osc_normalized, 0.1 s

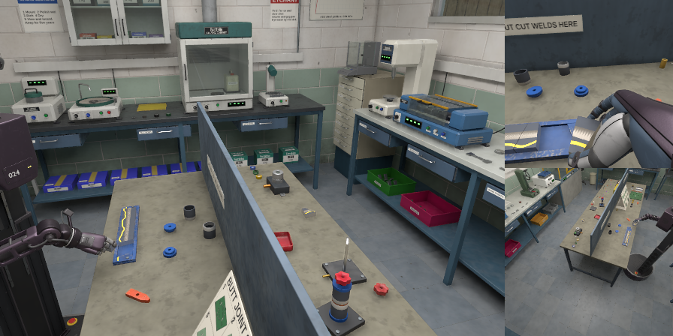R 403 -2 91, -13 65 -75, 99 13 -5, 32, tips 12 9 105, 12 70 106, 5 38 53, -8 36 47, -18 35 42. Base. Camera 1164 -830 812, -25 88 -40, 96 27 -1

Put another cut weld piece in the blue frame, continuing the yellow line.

[0.005, 0.102, -0.025, 0.006, 0.003, 0.112, 0.58, 0.000, 0.000, 0.000, 0.000, 0.000, 0.000, 0.000, 0.000, 0.000, 0.000, 0.000, 0.000, 0.000, 0.000, 0.000, 0.000, 0.000, 0.000]
